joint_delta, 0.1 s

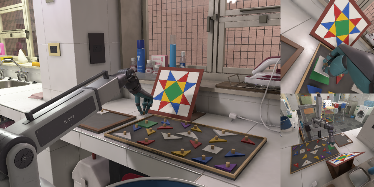R joints 9 104 116 -9 -68 15, 731 -115 939, 0 0 -100, 92 -39 0, 7, tips 15 38 122, 24 60 122, 6 59 123, -8 30 70, -17 31 62. Torso joints 496. Base. Camera -388 -659 1307, 87 44 -21, 44 -90 -3

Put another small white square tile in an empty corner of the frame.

R451499507473493550493t499504499i500500500m500496499r500500499l501500500
